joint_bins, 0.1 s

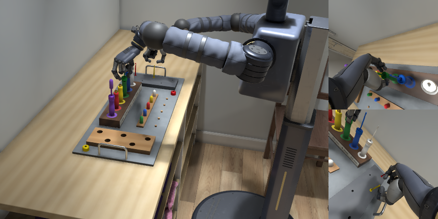R joints 67 52 -73 103 -123 51 -152, 596 -175 103, 11 6 -99, 87 47 12, 13, tips 17 27 106, 18 66 108, 6 44 74, -10 40 66, -21 39 59. L joints 101 13 -111 81 71 -92 117, 615 95 143, -2 2 -100, -64 -77 0, 26, tips 14 -26 124, 24 -67 125, 7 -67 125, -10 -40 66, -22 -39 59. Torso joints 681. Base. Camera -101 1437 854, 32 -81 -50, -92 -39 5

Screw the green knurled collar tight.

128 128 128 128 128 128 128 35 128 128 128 128 128 128 128 128 128 128 128 128 128 128 128 125 120 129 111 138 117 145 69 128 128 128 128 128 128 128 128 128 128 128 128 128 128 128 128 128 128 128
